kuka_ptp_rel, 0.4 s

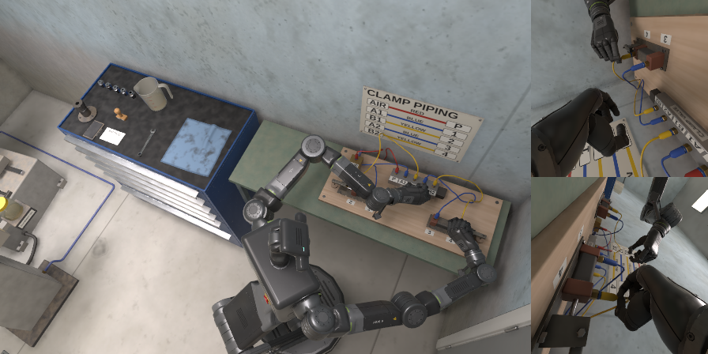R joints 73 20 -39 26 138 -78 -164, 719 -140 102, 75 64 -14, -58 75 31, 0, tips 15 42 105, 19 49 107, 6 46 63, -10 43 55, -22 42 51. L joints 109 21 -103 98 30 -63 17, 644 29 163, 78 45 -44, -49 87 0, 8, tips 18 -31 106, 18 -64 108, 6 -43 74, -10 -40 66, -21 -39 60. Torso joints 235. Base. Camera 11 -393 1594, 8 48 -87, 88 -45 -16

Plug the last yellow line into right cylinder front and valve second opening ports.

R: PTP_REL {A1 -0.17, A2 -0.09, A3 0.09, A4 -0.15, A5 -0.06, A6 -0.08, A7 -0.25}
R: GRIP(0.6)
L: GRIP(7.6)
